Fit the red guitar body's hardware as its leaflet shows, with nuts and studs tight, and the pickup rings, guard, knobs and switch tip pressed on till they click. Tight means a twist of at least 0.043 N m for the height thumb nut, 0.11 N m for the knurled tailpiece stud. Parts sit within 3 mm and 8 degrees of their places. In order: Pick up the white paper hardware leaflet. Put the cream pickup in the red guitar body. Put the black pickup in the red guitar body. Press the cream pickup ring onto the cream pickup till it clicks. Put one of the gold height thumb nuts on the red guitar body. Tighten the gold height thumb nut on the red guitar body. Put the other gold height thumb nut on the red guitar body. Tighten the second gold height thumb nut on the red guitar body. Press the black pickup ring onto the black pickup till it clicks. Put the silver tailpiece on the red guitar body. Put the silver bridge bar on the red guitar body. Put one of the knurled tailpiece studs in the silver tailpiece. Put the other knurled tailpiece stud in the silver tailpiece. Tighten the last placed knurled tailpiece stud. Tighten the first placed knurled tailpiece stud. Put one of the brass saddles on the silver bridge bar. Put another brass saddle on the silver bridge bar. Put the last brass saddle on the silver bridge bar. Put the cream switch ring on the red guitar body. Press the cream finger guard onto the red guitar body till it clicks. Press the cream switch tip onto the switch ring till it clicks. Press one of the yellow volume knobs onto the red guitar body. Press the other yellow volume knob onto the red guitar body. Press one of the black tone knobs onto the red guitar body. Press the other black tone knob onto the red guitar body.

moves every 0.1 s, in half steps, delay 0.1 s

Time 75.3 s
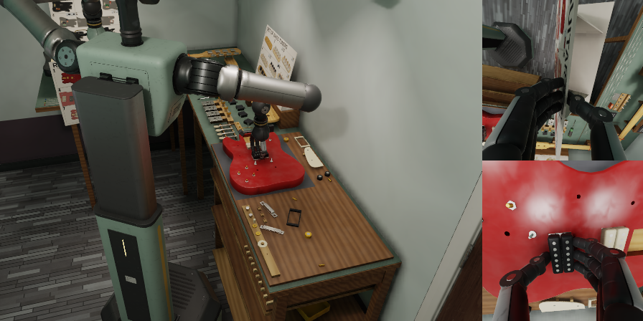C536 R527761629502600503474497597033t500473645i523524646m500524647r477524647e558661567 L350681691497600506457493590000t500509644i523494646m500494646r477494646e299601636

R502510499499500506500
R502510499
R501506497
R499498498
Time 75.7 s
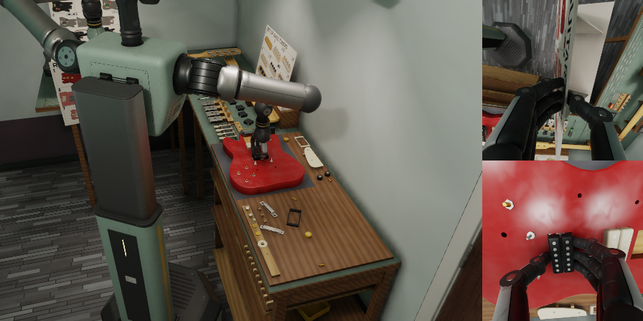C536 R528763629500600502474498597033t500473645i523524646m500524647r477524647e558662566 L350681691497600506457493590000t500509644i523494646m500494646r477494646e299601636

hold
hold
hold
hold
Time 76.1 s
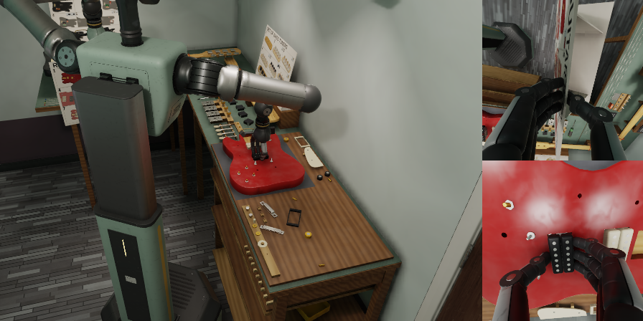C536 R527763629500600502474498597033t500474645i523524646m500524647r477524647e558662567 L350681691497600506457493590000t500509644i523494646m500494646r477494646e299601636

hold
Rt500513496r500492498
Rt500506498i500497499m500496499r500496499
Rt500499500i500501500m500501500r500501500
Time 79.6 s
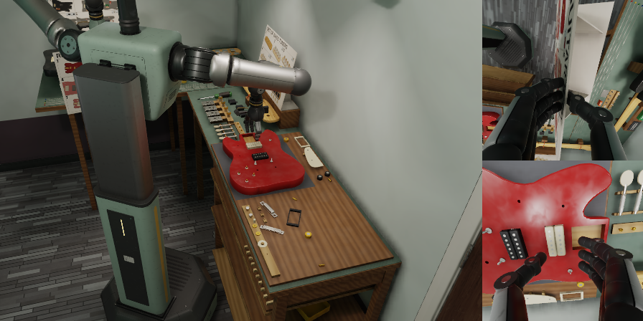C536 R521752657500600502474498597051t500465645i523533646m500533647r477533647e551658593 L344681721497600506458493591000t500509644i523494646m500494646r477494646e293601666

B545529498
B538525498
R502498492 B530520498
B519513499
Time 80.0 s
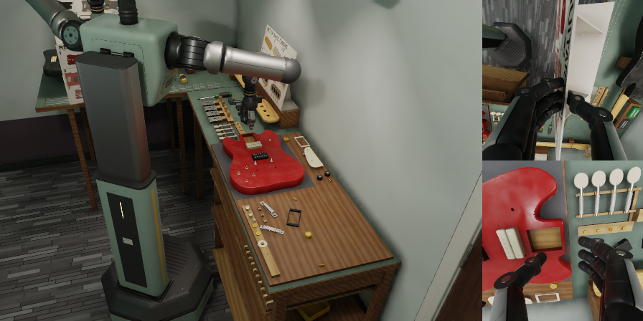C536 R515751679500600502475498597051t500465645i523533646m500533647r477533647e546658614 L339681744497600506459494591000t500509644i523494646m500494646r477494646e287601689

B508506500
hold
hold
Li500514493m500514493
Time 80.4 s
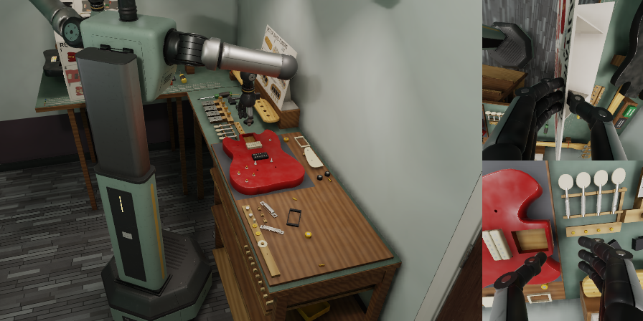C536 R514751684500600502475498597051t500465645i523533646m500533647r477533647e544657619 L338681750497600506459493591000t500509644i523494646m500494646r477494646e286601695

hold
hold
hold
hold
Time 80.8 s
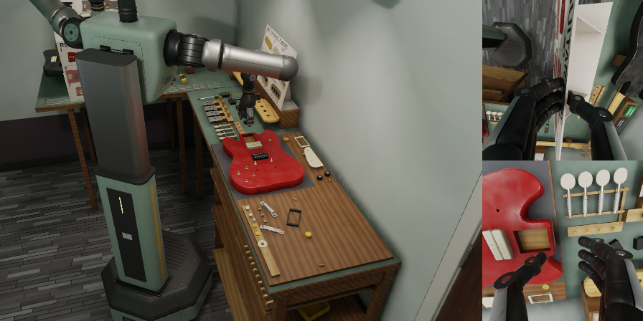C536 R514751684500600503475498597051t500465645i523533646m500533647r477533647e544658620 L338681749497600506459493591000t500509644i523494646m500494646r477494646e286601696

hold
hold
R526492492500486500500t500501500i500499500m500498500r500498500
R554488488500468500500t500505500i500495500m500495500r500494500
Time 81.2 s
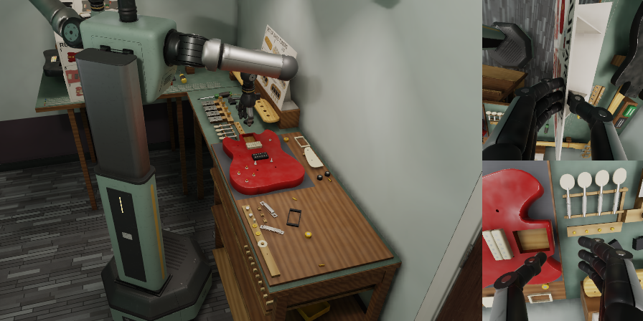C536 R514751684500600503475498597051t500465645i523533646m500533647r477533647e544658620 L338681749497600506459493591000t500509644i523494646m500494646r477494646e286601696

R581500481500444500500t500508500i500492500m500491500r500491500e509464470
R600516473497422499500t500511500i500490500m500489500r500489500e507468471
R610522474500414500500t500512500i500489500m500489500r500489500e504482473
R617528471500410500500t500507500i500495500m500494500r500494500
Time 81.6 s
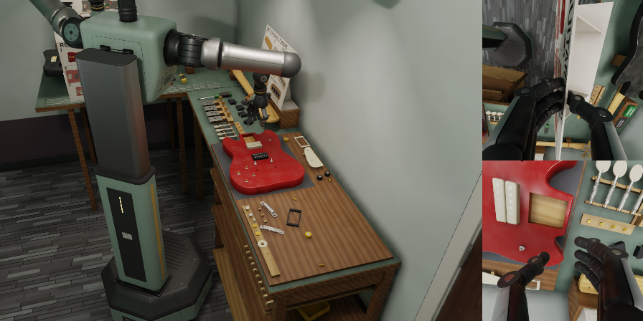C536 R530752681499600502440498580036t500471645i523526647m500525647r477525647e546652613 L338681749497600506459493591000t500509644i523494646m500494646r477494646e286601696

R620528472500410500500t500505500i500495500m500495500r500495500
R618526473499412498500t500502499i500499499m500498499r500498499
R614526473501410497500t500501500i500499500m500499500
R603524475502410499500m500499500r500499500
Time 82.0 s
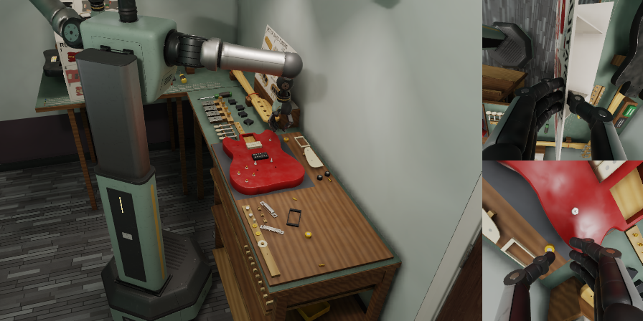C536 R556758675498600500403498526021t500479645i523519646m500518647r477518647e546651611 L338681749497600506459493591000t500509644i523494646m500494646r477494646e286601696

R584526479501430497500t500505498i500497499m500497499r500497499
R561528487501458497500t500511496i500494498m500494498r500494498
R536522489499480498500t500499500i500501500m500501500r500501500
Rt500498501i500502501m500501501r500502501
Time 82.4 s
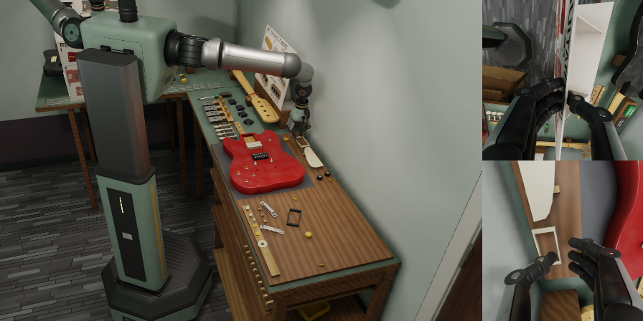C536 R576764671499600500403499476014t500483643i523517645m500515646r477515646e546653615 L338681749497600506459493591000t500509644i523494646m500494646r477494646e286601696

R501500497502498499500t500496502i500501501m500503501
hold
hold
R496510498
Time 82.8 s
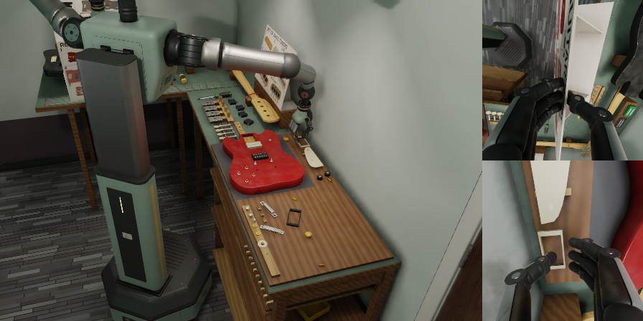C536 R577765670499600500404499472018t500481644i523517646m500517647r477516646e546654616 L338681749497600506459493591000t500509644i523494646m500494646r477494646e286601696

R496522498
R497528499
R497528499
R498522497
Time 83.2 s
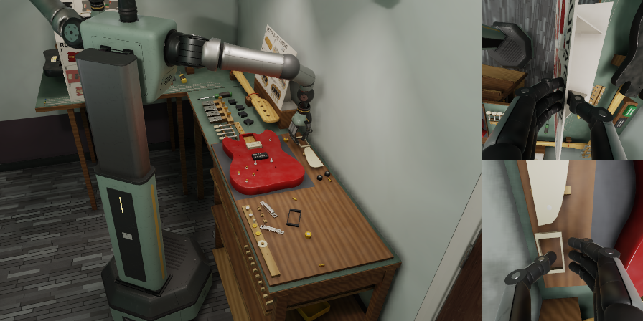C536 R577769670499600500404499472019t500481644i523517646m500517647r477516646e545656617 L338681749497600506459493591000t500509644i523494646m500494646r477494646e286601696

R498514497
R498506497
hold
hold
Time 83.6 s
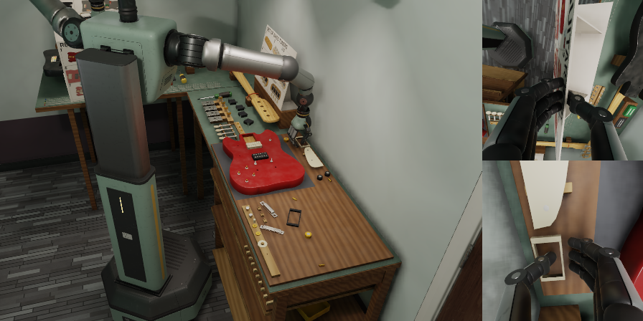C536 R577773670499600500404499472019t500481644i523517646m500517647r477516646e545658618 L338681749497600506459493591000t500509644i523494646m500494646r477494646e286601696

R499500498
hold
R499502498t500500501
R499504498
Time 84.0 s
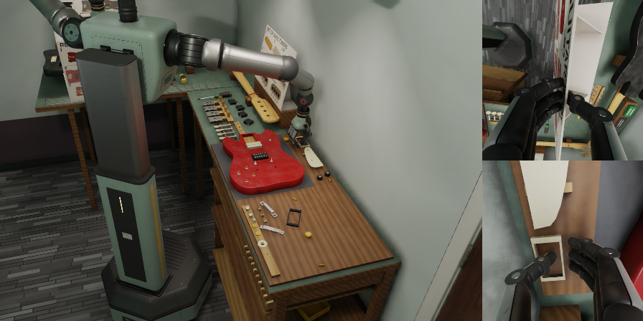C536 R577773670499600500404499472019t500481644i523517646m500517647r477516646e545658618 L338681749497600506459493591000t500509644i523494646m500494646r477494646e286601696

R499498498t500500501
hold
hold
hold
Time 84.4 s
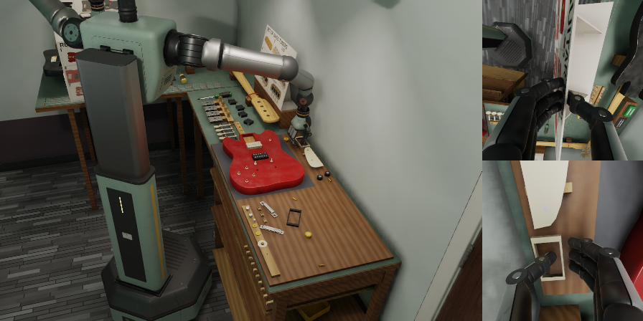C536 R577773670499600500404500472018t500482645i523517646m500517647r477516646e545658618 L338681749497600506459493591000t500509644i523494646m500494646r477494646e286601696

hold
hold
Rt500502500i500499500m500498500r500498500
Rt500505500i500496501m500495500r500495500
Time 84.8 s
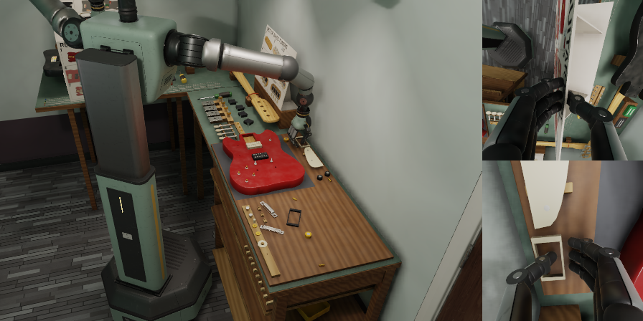C536 R577773670499600500404500472018t500482645i523517646m500517647r477516646e545658618 L338681749497600506459493591000t500509644i523494646m500494646r477494646e286601696

R497500499t500506500
Ri500495500m500495500r500495500
Rt500507500i500494500m500495500r500495500
Rt500507499i500494500m500495500r500495500
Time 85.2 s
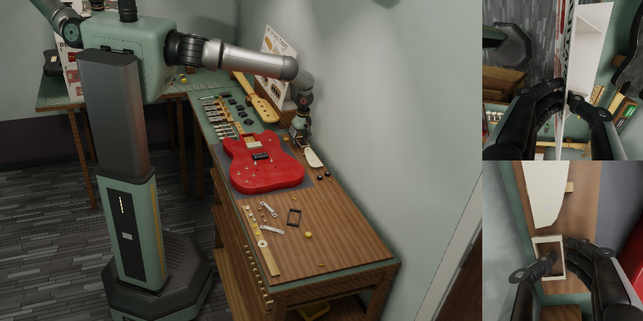C536 R577773670500600500404500473011t500485646i523513647m500513647r477512647e545658618 L338681749497600506459493591000t500509644i523494646m500494646r477494646e286601696

Rt500507499i500494500m500495500r500495500
Rt500507499i500494500m500495500r500495500
Rt500504498i500498499m500499499r500499499
Rt500505498m500499499r500498499
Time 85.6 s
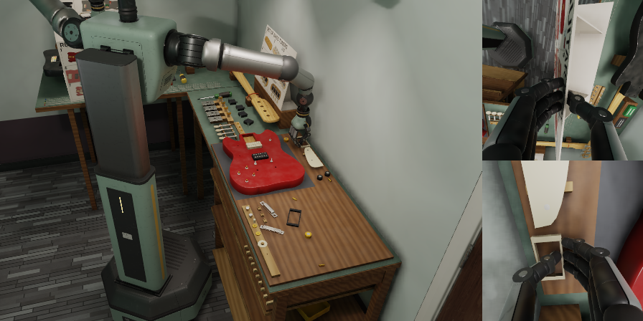C536 R577773670500600500404500472000t500489646i523507647m500507647r477507647e545658618 L338681749497600506459493591000t500509644i523494646m500494646r477494646e286601696

R498502497498498501500
R496500491498490501500t500507498i500497499m500497499r500497499
R493500486498482501500
R491500479500474500500
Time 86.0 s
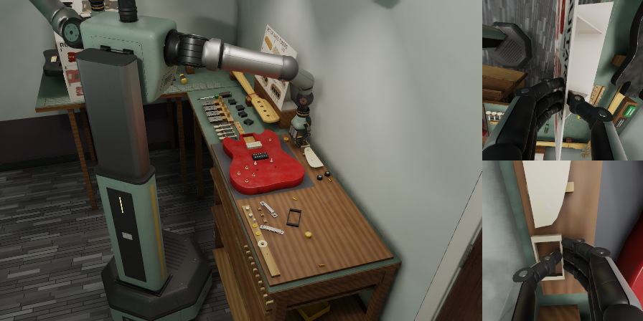C536 R577773670499600500404499471000t500490645i523507647m500507646r477507647e545658618 L338681749497600506459493591000t500509644i523494646m500494646r477494646e286601696

R491500475500468500500
R489500472500464500500
R488500470500460500500
R488500470500460500500
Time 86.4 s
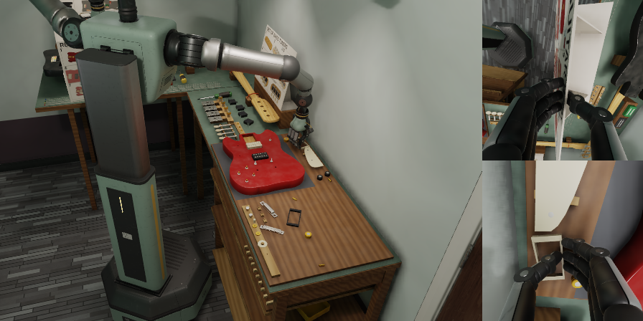C536 R575773667499600499412499452000t500490646i523507647m500507646r477507647e545656614 L338681749497600506459493591000t500509644i523494646m500494646r477494646e286601696

R486500471500460500500
R485500474500460500500
R486498475500462500500
R489498479498466501500
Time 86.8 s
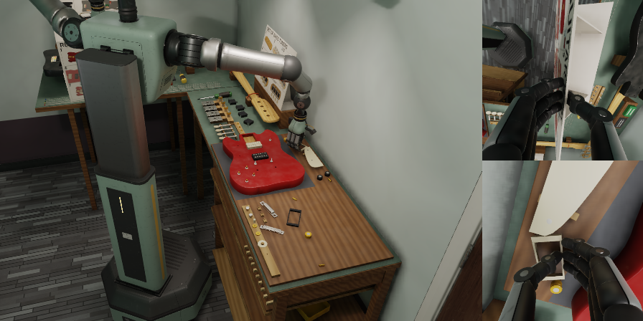C536 R572773660500600499433500426000t500490646i523507647m500507646r477507647e546654609 L338681749497600506459493591000t500509644i523494646m500494646r477494646e286601696

R489498483500470500500
R490498488500476500500
R491498489500482500500
R493498493500488500500
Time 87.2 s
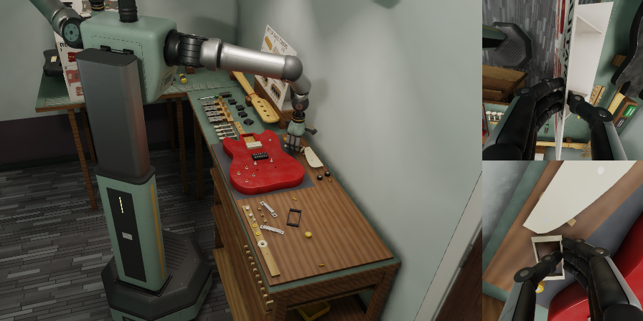C536 R570773657500600499451499413000t500491646i523507647m500507647r477507647e546653606 L338681749497600506459493591000t500509644i523494646m500494646r477494646e286601696

R496500493500492500500
hold
hold
Rt500504498m500498499r500498499
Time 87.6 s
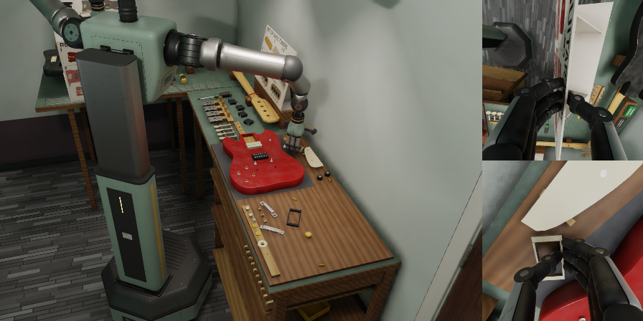C536 R569773656500600499457499410000t500491646i523507647m500507647r477507647e546652605 L338681749497600506459493591000t500509644i523494646m500494646r477494646e286601696

Rt500501500i500499500m500499500r500499500
Rt500499500i500501500m500501500r500501500
hold
Rt500499500i500501500m500501500r500501500
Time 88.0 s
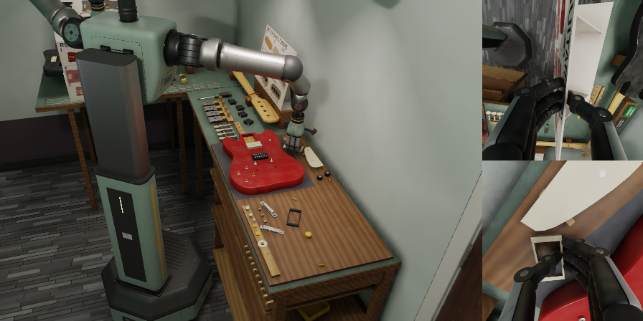C536 R569773656500600499457499410000t500490646i523508647m500507647r477507647e546652605 L338681749497600506459493591000t500509644i523494646m500494646r477494646e286601696

Rt500499500i500502500m500502500r500502500
Rt500496500i500504500m500504500r500504500
Rt500492500i500507500m500507500r500507500
Rt500489499i500507499m500508500r500508500
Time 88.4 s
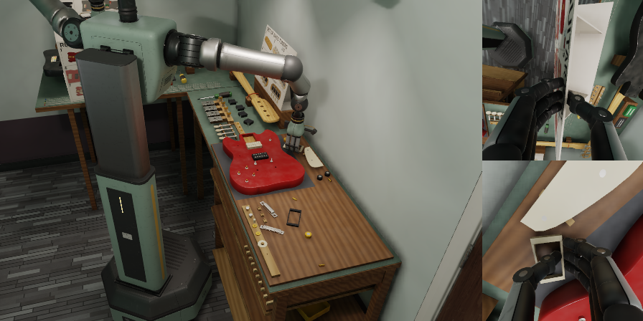C536 R569773656500600499457499410003t500489645i523510647m500510647r477509647e546652605 L338681749497600506459493591000t500509644i523494646m500494646r477494646e286601696

Rt500489499m500505500
Rr500503500
Rt500499500
R497496499t500502500
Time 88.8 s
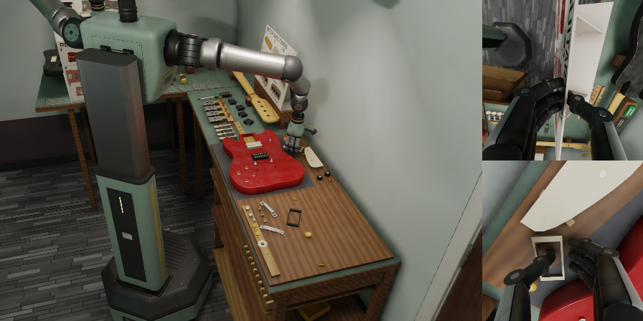C536 R569773656500600499457499410021t500479645i523517646m500516647r477517647e546652605 L338681749497600506459493591000t500509644i523494646m500494646r477494646e286601696

R497492499t500503500
R499488498
R501482497
R501466497
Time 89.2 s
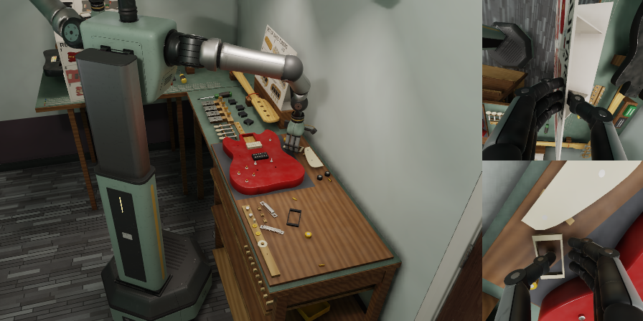C536 R569772656500600499457499410019t500480644i523517646m500517647r477517647e546652604 L338681749497600506459493591000t500509644i523494646m500494646r477494646e286601696

R499420498
R500390500
R499422498
R498470497
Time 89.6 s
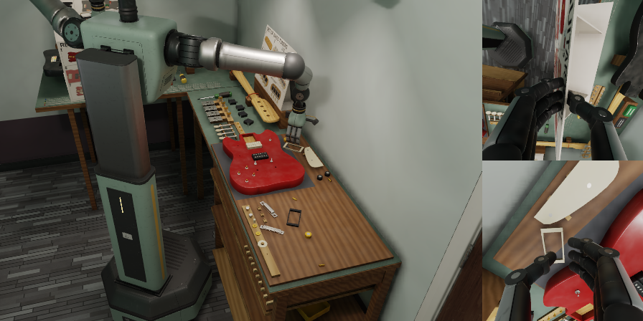C536 R569757656500600499457499410018t500481644i523517646m500517647r477517647e546646598 L338681749497600506459493591000t500509644i523494646m500494646r477494646e286601696

R499496498
hold
hold
hold
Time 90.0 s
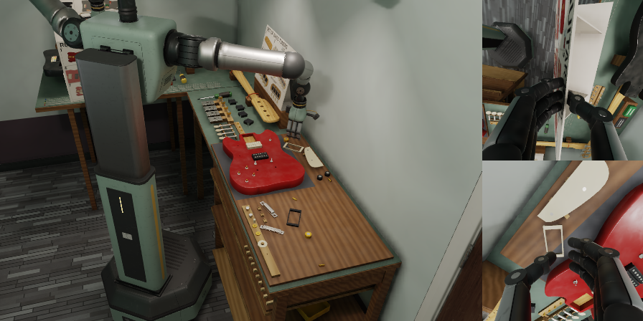C536 R569754656500600499457499410018t500481644i523517646m500517647r477517647e546646597 L338681749497600506459493591000t500509644i523494646m500494646r477494646e286601696

hold
R498496497
hold
hold
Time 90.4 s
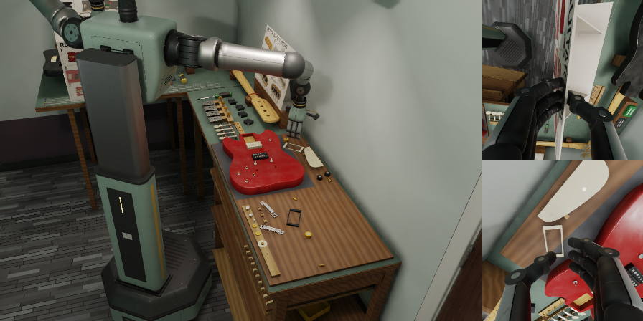C536 R569754656500600499457499410018t500481644i523517646m500517647r477517647e546646597 L338681749497600506459493591000t500509644i523494646m500494646r477494646e286601696

hold
Rt500497502i500506502m500504501r500506502
Rt500482506i500525505m500519505r500521504
Rt500466505i500554500m500539504r500551501
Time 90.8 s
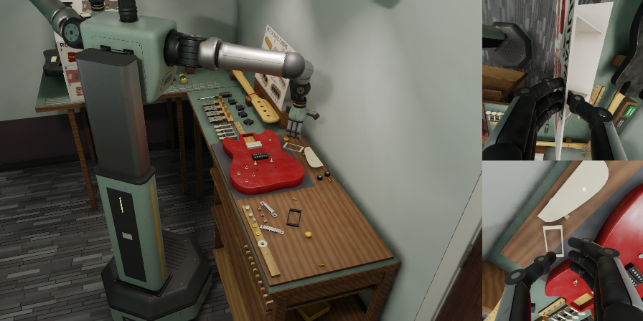C536 R569754656500600499457499410020t500480645i523518647m500517647r477518647e546645597 L338681749497600506459493591000t500509644i523494646m500494646r477494646e286601696

Rt500453500i500571485m500548499r500570487
Rt500458495i500558479m500539495
Rm500522495r500530486
Rt500485496i500514490r500513491
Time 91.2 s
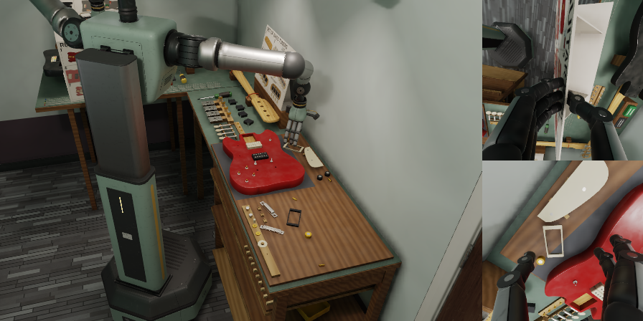C536 R569754656500600499457499410109t500438649i523588640m500565650r477585642e546645597 L338681749497600506459493591000t500509644i523494646m500494646r477494646e286601696

Ri500506495r500509493
Rt500498499r500507494
R498498501500514500500t500504500m500497500
R498496504500536500500t500507500m500493500
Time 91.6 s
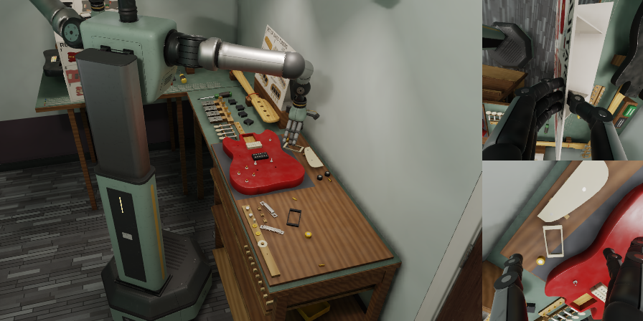C536 R569754656500600499457499410126t500424645i523602630m500574647r477598633e546645597 L338681749497600506459493591000t500509644i523494646m500494646r477494646e286601696

R499498506500560500500t500509499m500490499
R501502504500580500500t500510499m500490499
R499506503502592499500t500509499m500490499
R499508503502594499500t500508500m500490500
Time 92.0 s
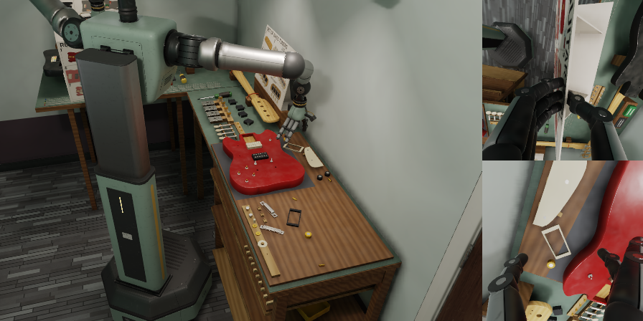C536 R569754657499600499424498435110t500435645i523601631m500563647r477602630e546646598 L338681749497600506459493591000t500509644i523494646m500494646r477494646e286601696

R499510503500592500500t500507500m500490500e503502515
R499512503500594500500t500506500m500489500
R499512506500596500500t500507500m500489498
R498514504500594500500t500507499m500489493
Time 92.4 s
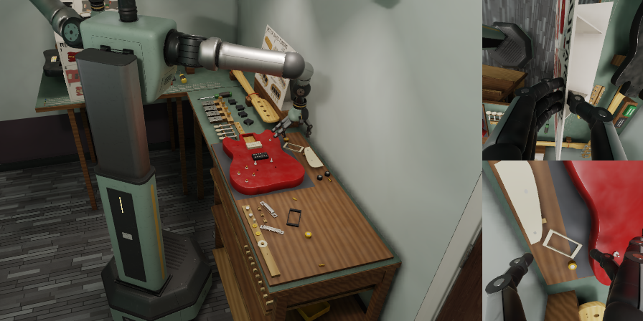C536 R570756658499600500400499500089t500443645i523601631m500550646r477602629e546647599 L338681749497600506459493591000t500509644i523494646m500494646r477494646e286601696

R499514506500594500500t500508500m500489489
R499514503500594500500t500509498m500495493
R499514503502592499500t500509495m500496493
R499514503502594499500t500509492m500496494
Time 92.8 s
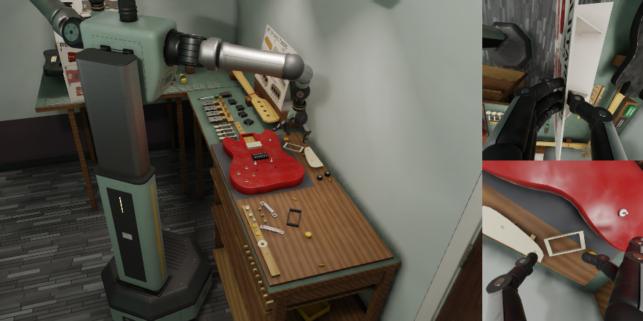C536 R570759660499600500419499559069t500450645i523601631m500537638r477602629e546649601 L338681749497600506459493591000t500509644i523494646m500494646r477494646e286601696

R498512504500594500500t500509489
R498510504500594500500t500505493
R499510503500594500500t500503495e500504512
R499510503502596499500t500502496
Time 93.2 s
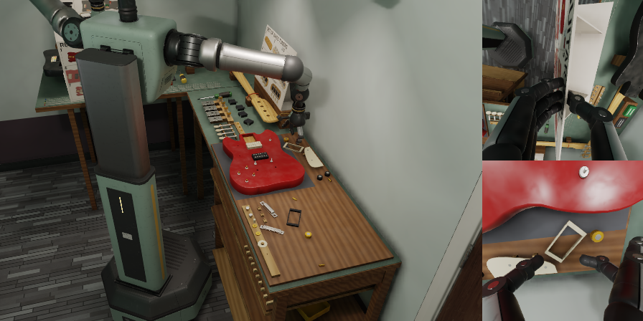C536 R570763661500600501476499597053t500462636i523601631m500532631r477602629e546651602 L338681749497600506459493591000t500509644i523494646m500494646r477494646e286601696

R499518506502578499500t500502496
R497532502500554500500t500500502i500501499m500497499r500499500
R498526504500528500500t500499502i500502498m500501500r500500499
R498512501t500501500m500499500
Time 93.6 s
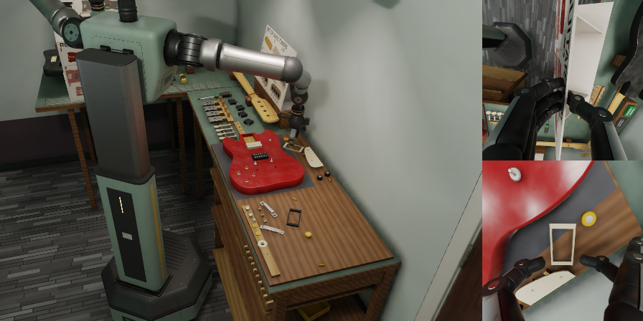C536 R570768662501600501540499591049t500465630i523601631m500532631r477602630e546653604 L338681749497600506459493591000t500509644i523494646m500494646r477494646e286601696

R499502498502502499500t500501498i500503497m500502501r500502498
Rt500501498r500502498
hold
R497504499501500502500
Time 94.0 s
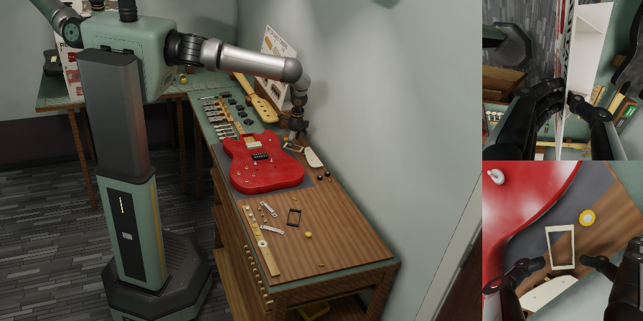C536 R570770662501600501545498589049t500466630i523601631m500532631r477598633e546654605 L338681749497600506459493591000t500509644i523494646m500494646r477494646e286601696

R497518499501502502500r500505495
R497528499
R499528498
R499524498
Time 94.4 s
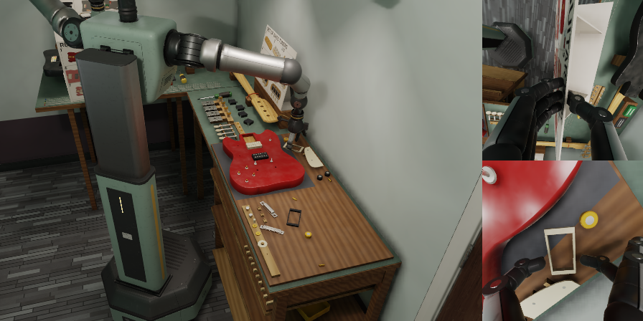C536 R570773662501600502546498589049t500466630i523600631m500533631r477598633e545656606 L338681749497600506459493591000t500509644i523494646m500494646r477494646e286601696

R499518498
R499510498
hold
hold
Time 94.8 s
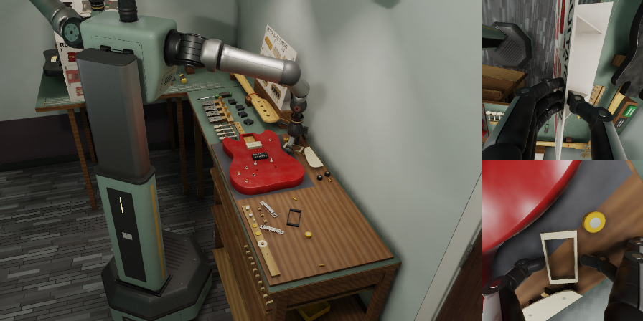C536 R570777662501600502546498589049t500466629i523600631m500533631r477598633e545658608 L338681749497600506459493591000t500509644i523494646m500494646r477494646e286601696

Rr500502498
R499500498
R499502498
Rr500504497
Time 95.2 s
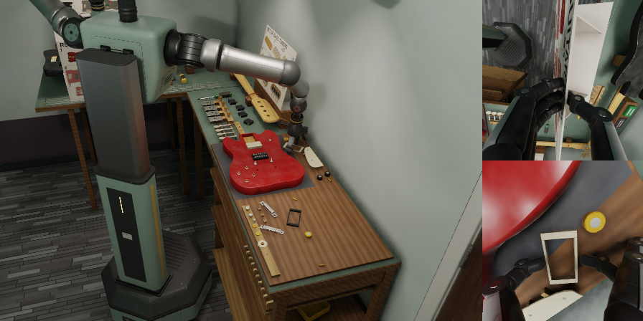C536 R570777662501600502546498589049t500466629i523600631m500533631r477597634e545658608 L338681749497600506459493591000t500509644i523494646m500494646r477494646e286601696

R499498498r500505496
hold
Rr500504496
hold
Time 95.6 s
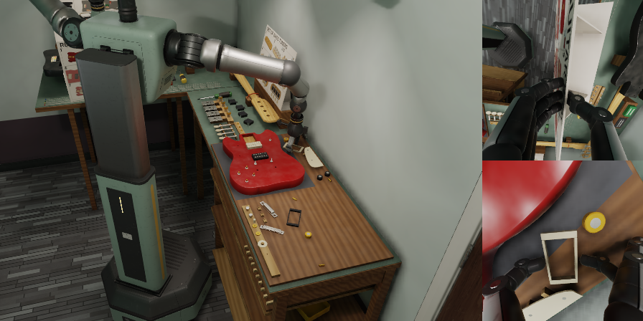C536 R570777662501600502546498589049t500466629i523600631m500533631r477601631e545658608 L338681749497600506459493591000t500509644i523494646m500494646r477494646e286601696

hold
Rr500501499
Rt500502500i500502498m500498499
Rt500505499m500495499
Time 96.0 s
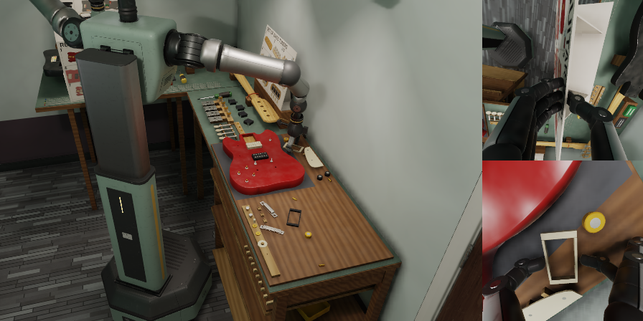C536 R570777662501600502546498589049t500466629i523600631m500533631r477602629e545658608 L338681749497600506459493591000t500509644i523494646m500494646r477494646e286601696

hold
Rm500495500
Rt500501499m500495499r500499501
Rt500502499i500499500m500493498r500495504
